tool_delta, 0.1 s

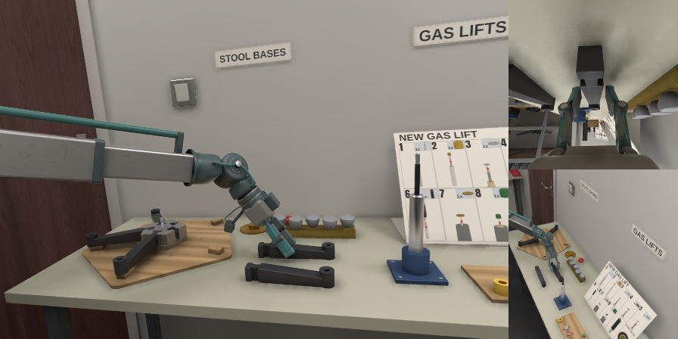R 59 314 698, 56 82 -11, 19 0 98, 41. Base. Camera 343, -1 17 98, 100 7 0

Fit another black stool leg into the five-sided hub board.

R504500505500500500500 B500500500
